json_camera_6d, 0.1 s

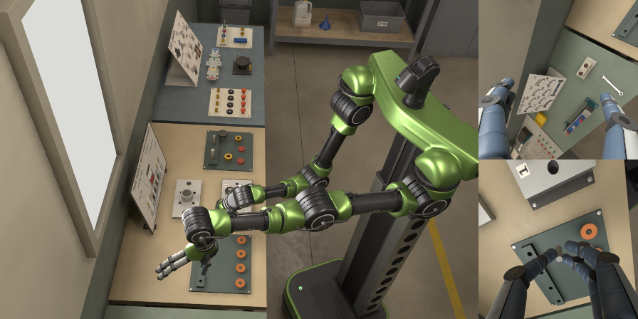R -59 280 1932, -4 69 72, 95 26 -19, 8, tips 0 -10 146, 12 18 147, -12 11 148. L -164 331 1337, -51 68 53, 79 12 60, 126, tips 0 75 145, 12 -74 147, -12 -74 147. Base. Camera 2561, 4 -68 -73
{"right": {"position": [-0.059, 0.280, 1.932], "rotation": [0.321, -0.677, 0.662, 0.946, 0.259, -0.194], "gripper": 0.008, "thumb": [0.000, -0.010, 0.146], "index": [0.012, 0.018, 0.147], "middle": [-0.012, 0.011, 0.148]}, "left": {"position": [-0.164, 0.331, 1.337], "rotation": [-0.343, -0.719, 0.604, 0.791, 0.125, 0.599], "gripper": 0.126, "thumb": [0.000, 0.075, 0.145], "index": [0.012, -0.074, 0.147], "middle": [-0.012, -0.074, 0.147]}, "base": [0.000, 0.000, 0.000]}

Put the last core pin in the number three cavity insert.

{"right": {"position": [-0.030, 0.237, 1.977], "rotation": [0.473, -0.634, 0.612, 0.880, 0.369, -0.298], "gripper": 0.000, "thumb": [0.000, -0.005, 0.144], "index": [0.012, 0.019, 0.147], "middle": [-0.012, 0.003, 0.144]}, "left": {"position": [-0.164, 0.331, 1.337], "rotation": [-0.344, -0.718, 0.605, 0.792, 0.124, 0.598], "gripper": 0.126, "thumb": [0.000, 0.075, 0.145], "index": [0.012, -0.074, 0.147], "middle": [-0.012, -0.074, 0.147]}, "base": [0.000, 0.000, 0.000]}
